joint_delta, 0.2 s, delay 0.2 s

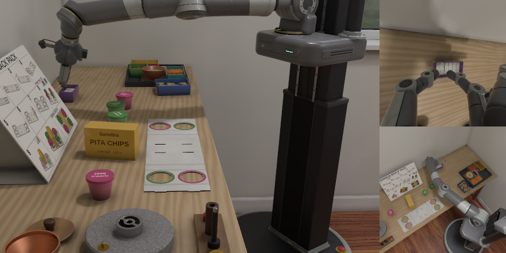R joints 8 87 -72 43 34 70 61, 716 -498 96, -1 -48 -88, -52 -74 42, 16, tips 0 -21 176, 30 125 157, 0 19 178, -30 124 157. Torso joints 886. Base. Camera 1252 1099 521, -53 -77 -35, -83 56 2

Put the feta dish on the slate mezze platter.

R504502502494501500501501t500499500i500500500m500500500r500500500
